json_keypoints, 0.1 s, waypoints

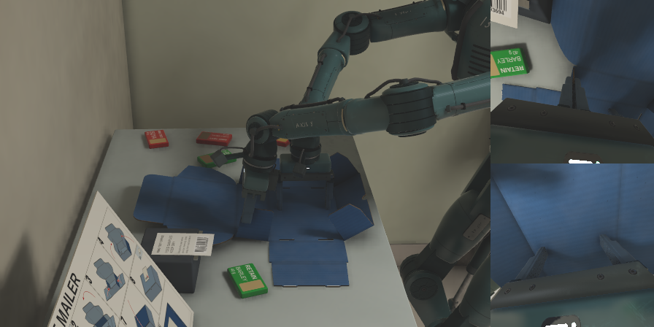R 485 40 15, 0 -2 -100, 100 -2 0, 99. L 620 170 65, 19 -1 -98, -5 -100 0, 3. Base. Camera 650 1466 850, -2 -89 -45, -100 3 -1
{"right": {"points": [485.3, 41.9, 134.9, 425.7, 40.9, 14.8, 544.9, 38.5, 14.9]}, "left": {"points": [597.0, 171.0, 183.1, 619.0, 158.3, 65.3, 620.0, 181.2, 65.2]}, "base": [0.0, 0.0, 0.000]}

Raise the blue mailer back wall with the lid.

{"right": {"points": [483.2, 41.6, 124.8, 424.1, 40.1, 4.5, 543.6, 37.5, 5.2]}, "left": {"points": [553.5, 173.5, 195.6, 582.2, 159.7, 79.3, 583.5, 183.5, 79.2]}, "base": [0.6, -0.2, 0.000]}
